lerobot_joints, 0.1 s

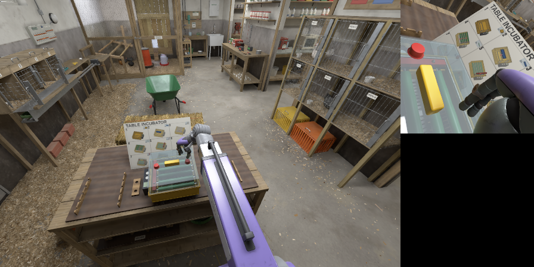R joints 3 96 48 23 -67 -40, 658 52 1061, -1 0 -100, 82 57 -1, 34, tips 14 22 123, 23 71 123, 7 71 123, -8 32 78, -18 32 70. Torso joints 704. Base. Camera 39 146 1696, 75 -23 -62, -29 -96 0
{"j1.pos": 2.6, "j2.pos": 96.4, "j3.pos": 48.3, "j4.pos": 23.2, "j5.pos": -67.5, "j6.pos": -40.3, "grip.pos": 37, "thumb_x.pos": 14.3, "thumb_y.pos": 21.7, "thumb_z.pos": 122.8, "index_x.pos": 23.3, "index_y.pos": 71.1, "index_z.pos": 123.4, "middle_x.pos": 6.6, "middle_y.pos": 71.3, "middle_z.pos": 123.1, "ring_x.pos": -8.4, "ring_y.pos": 31.6, "ring_z.pos": 78.3, "little_x.pos": -18.1, "little_y.pos": 32.2, "little_z.pos": 70.1, "t1.pos": 703.5, "forward.pos": 0.0, "left.pos": 0.0, "turn_left.pos": 0.0}

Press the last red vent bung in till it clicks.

{"j1.pos": 3.4, "j2.pos": 100.8, "j3.pos": 44.8, "j4.pos": 23.0, "j5.pos": -71.7, "j6.pos": -39.3, "grip.pos": 35, "thumb_x.pos": 15.3, "thumb_y.pos": 23.7, "thumb_z.pos": 121.8, "index_x.pos": 23.2, "index_y.pos": 71.1, "index_z.pos": 123.4, "middle_x.pos": 6.6, "middle_y.pos": 71.2, "middle_z.pos": 123.1, "ring_x.pos": -9.2, "ring_y.pos": 31.5, "ring_z.pos": 77.1, "little_x.pos": -17.6, "little_y.pos": 32.7, "little_z.pos": 70.1, "t1.pos": 703.7, "forward.pos": 0.0, "left.pos": 0.0, "turn_left.pos": 0.0}
